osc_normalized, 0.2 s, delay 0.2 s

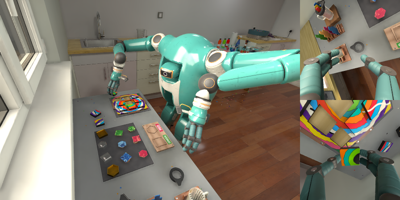R 411 -235 73, 28 0 -96, 75 63 22, 42, tips 0 -29 145, 12 30 146, -12 30 146. L 379 407 165, 42 19 -89, -56 -72 -42, 52, tips 0 35 145, 12 -34 146, -12 -34 146. Base. Camera 726 634 598, -49 -68 -54, -83 56 6

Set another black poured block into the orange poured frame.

[-0.141, 0.166, -0.023, -0.057, 0.158, 0.332, 0.57, 0.000, 0.000, 0.000, 0.000, 0.000, 0.000, 0.000, 0.000, 0.000, 0.000, 0.000, 0.000, 0.000, 0.000, 0.000, 0.18, 0.000, 0.000, 0.000, 0.000, 0.000, 0.000, 0.000, 0.000, 0.000, 0.000, 0.000, 0.000]
